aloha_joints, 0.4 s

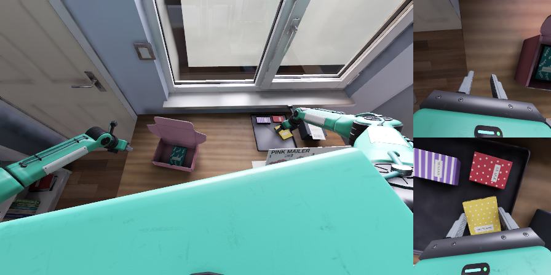R joints 43 56 -84 48 99 -39 -24, 542 -636 23, 17 2 -99, 17 -99 0, 74. L joints 48 56 -81 92 60 -54 17, 558 352 122, 18 -9 -98, -42 -91 0, 40. Torso joints 850. Base. Head -12 60. Camera 120 -14 864, 48 -10 -87, -21 -98 0
[0.833, 0.975, -1.412, 1.609, 1.055, -0.940, 0.300, 0.37, 0.754, 0.974, -1.465, 0.837, 1.722, -0.682, -0.417, 0.67, 0.850, 0.000, 0.000, 0.000, -0.210, 1.049]

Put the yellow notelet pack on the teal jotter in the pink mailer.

[0.832, 0.977, -1.412, 1.611, 1.055, -0.940, 0.301, 0.37, 0.797, 1.060, -1.477, 0.982, 1.654, -0.713, -0.316, 0.62, 0.850, 0.000, 0.000, 0.000, -0.210, 1.049]
